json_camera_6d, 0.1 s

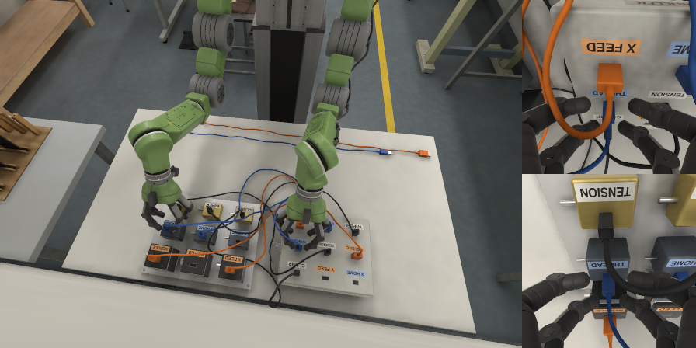R -260 137 698, -5 84 54, 99 11 -9, 36, tips 18 -26 131, 18 26 131, -18 19 146, -18 -19 146. L 102 173 651, -5 84 54, 99 11 -9, 36, tips 18 26 130, 18 -26 131, -18 -18 147, -18 18 146. Base. Camera 1580, -3 -46 -89
{"right": {"position": [-0.260, 0.137, 0.698], "rotation": [0.136, -0.529, 0.838, 0.990, 0.112, -0.090], "gripper": 0.036, "thumb": [0.018, -0.026, 0.131], "index": [0.018, 0.026, 0.131], "middle": [-0.018, 0.019, 0.146], "ring": [-0.018, -0.019, 0.146]}, "left": {"position": [0.102, 0.173, 0.651], "rotation": [0.136, -0.532, 0.836, 0.989, 0.115, -0.088], "gripper": 0.036, "thumb": [0.018, 0.026, 0.130], "index": [0.018, -0.026, 0.131], "middle": [-0.018, -0.018, 0.147], "ring": [-0.018, 0.018, 0.146]}, "base": [0.000, 0.000, 0.000]}

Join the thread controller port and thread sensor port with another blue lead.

{"right": {"position": [-0.260, 0.129, 0.692], "rotation": [0.136, -0.528, 0.838, 0.990, 0.112, -0.090], "gripper": 0.036, "thumb": [0.018, -0.026, 0.131], "index": [0.018, 0.026, 0.131], "middle": [-0.018, 0.019, 0.146], "ring": [-0.018, -0.018, 0.147]}, "left": {"position": [0.103, 0.165, 0.645], "rotation": [0.136, -0.530, 0.837, 0.989, 0.117, -0.086], "gripper": 0.036, "thumb": [0.018, 0.026, 0.131], "index": [0.018, -0.026, 0.131], "middle": [-0.018, -0.018, 0.146], "ring": [-0.018, 0.018, 0.146]}, "base": [0.000, 0.000, 0.000]}
